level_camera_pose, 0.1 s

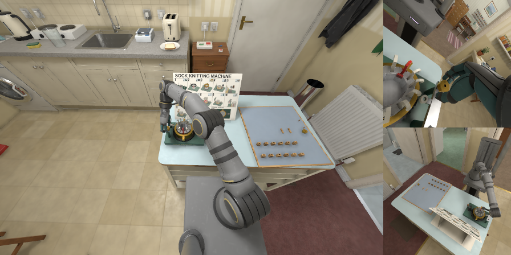R -134 574 413, 0 100 0, -27 0 -96, 32, tips 13 17 105, 21 61 105, 5 62 105. Base. Camera 699, 0 81 58, 100 0 0
R467643353500600500473500404032t500500500i500500500m500500500 B500500500

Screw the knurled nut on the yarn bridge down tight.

R466643353500600500473500404031i500499500
